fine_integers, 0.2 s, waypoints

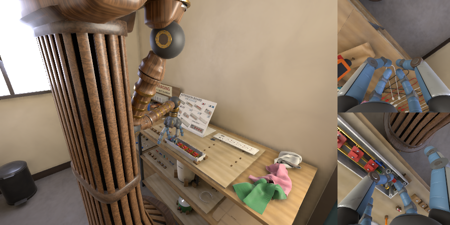R 411 -4 57, -10 2 -100, 19 98 0, 9, tips 0 -14 178, 115 0 177, 0 15 178, -116 0 177. L 495 653 130, 0 0 -100, -98 18 0, 24, tips 0 22 179, 21 0 179, 0 -21 179, -22 0 179. Camera -393 -626 677, 72 58 -37, 63 -78 0
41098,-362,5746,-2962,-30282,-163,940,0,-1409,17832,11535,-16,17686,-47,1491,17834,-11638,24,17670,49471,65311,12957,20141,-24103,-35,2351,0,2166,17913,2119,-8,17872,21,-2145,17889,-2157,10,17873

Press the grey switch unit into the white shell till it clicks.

40994,-366,5173,-2973,-30291,-163,0,0,-327,17211,11498,-16,17702,-41,-197,16822,-11603,24,17686,49492,65264,12983,20156,-24055,-64,2366,0,2175,17914,2075,-17,17841,20,-2162,17892,-2164,2,17870
